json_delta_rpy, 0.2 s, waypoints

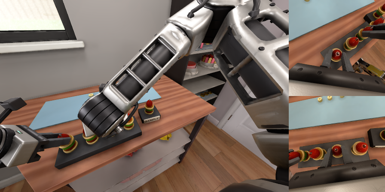R 384 12 92, 60 8 -80, 14 -99 0, 28. L 375 161 91, 43 -42 -80, -70 -72 0, 29. Base. Camera 122 -31 387, 75 -28 -59, -35 -94 0

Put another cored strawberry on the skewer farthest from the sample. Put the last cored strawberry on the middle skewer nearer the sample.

{"right": {"position": {"x": 0.1, "y": 0.1, "z": 0.3}, "grip": 0.39}, "left": {"rotation": {"roll": 0.1, "pitch": 0.1, "yaw": 0.0}, "grip": 0.34}, "base": {"forward": -0.1, "left": 0.0, "turn_left": 0.0}}
